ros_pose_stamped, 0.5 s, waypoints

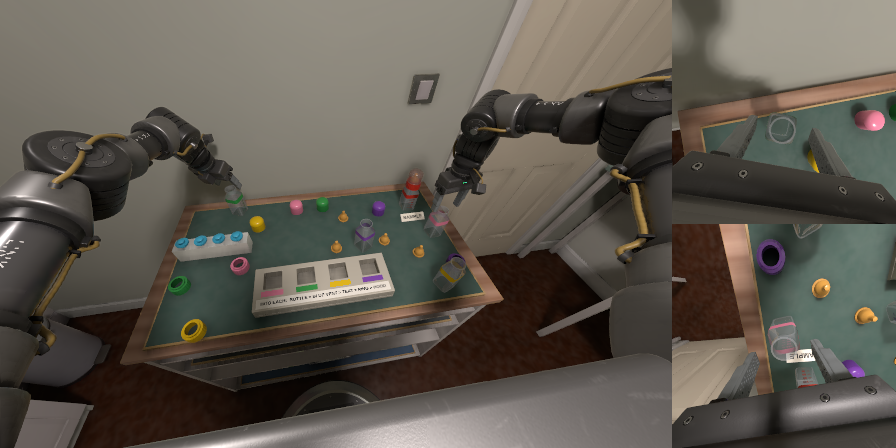R 592 -429 149, 0 0 -100, -16 99 0, 72. L 802 275 148, 38 -15 -91, -38 -93 -1, 72. Base. Camera 128 -11 637, 66 -9 -75, -14 -99 0
right_pose: {position: {x: 0.5925, y: -0.4294, z: 0.1487}, orientation: {x: -0.080, y: 0.997, z: -0.002, w: 0.001}}
right_gripper: {position: 0.0720}
left_pose: {position: {x: 0.8019, y: 0.2749, z: 0.1482}, orientation: {x: 0.959, y: -0.188, z: 0.207, w: 0.037}}
left_gripper: {position: 0.0720}
base: {forward: 0.0000, left: 0.0000, turn_left: 0.000}

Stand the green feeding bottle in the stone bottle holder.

right_pose: {position: {x: 0.5925, y: -0.4295, z: 0.1485}, orientation: {x: -0.080, y: 0.997, z: -0.002, w: 0.001}}
left_pose: {position: {x: 0.8013, y: 0.2757, z: 0.0925}, orientation: {x: 0.960, y: -0.188, z: 0.206, w: 0.038}}
